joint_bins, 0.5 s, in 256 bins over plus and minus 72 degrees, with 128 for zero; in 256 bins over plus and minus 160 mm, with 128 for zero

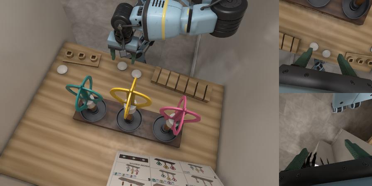R joints 47 115 21 135 -44 99 -131, 255 -338 399, 0 0 -100, 0 100 0, 110. L joints 53 104 -31 135 90 -78 -89, 328 433 187, 6 8 -100, 79 -61 0, 74. Torso joints 397. Base. Camera 489 826 834, -22 -32 -92, -90 43 7

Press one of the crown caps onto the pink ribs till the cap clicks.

128 128 128 128 128 128 128 255 112 102 119 133 99 128 149 172 128 128 128 128
